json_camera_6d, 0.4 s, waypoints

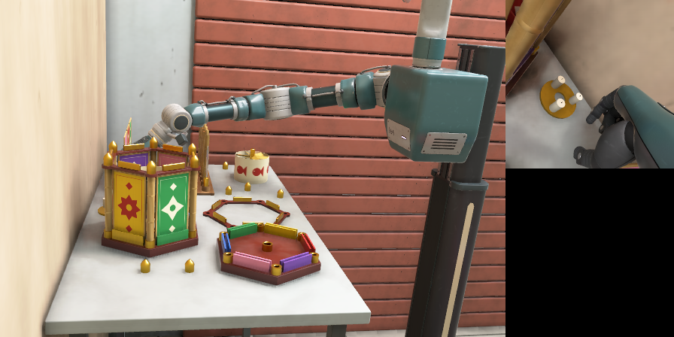R -342 40 1424, -23 91 34, -85 -2 -53, 22, tips 15 21 125, 15 72 125, 6 43 74, -10 40 66, -22 40 59. Base. Camera 514, 7 -96 -28
{"arm": {"position": [-0.342, 0.040, 1.424], "rotation": [0.479, 0.408, -0.777, -0.846, -0.021, -0.532], "gripper": 0.022, "thumb": [0.015, 0.021, 0.125], "index": [0.015, 0.072, 0.125], "middle": [0.006, 0.043, 0.074], "ring": [-0.010, 0.040, 0.066], "little": [-0.022, 0.040, 0.059]}, "base": [0.000, 0.000, 0.000]}

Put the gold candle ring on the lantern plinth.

{"arm": {"position": [-0.343, 0.040, 1.424], "rotation": [0.479, 0.408, -0.777, -0.846, -0.020, -0.532], "gripper": 0.022, "thumb": [0.015, 0.021, 0.124], "index": [0.016, 0.072, 0.125], "middle": [0.006, 0.044, 0.075], "ring": [-0.010, 0.040, 0.067], "little": [-0.021, 0.039, 0.060]}, "base": [0.017, 0.000, 0.002]}
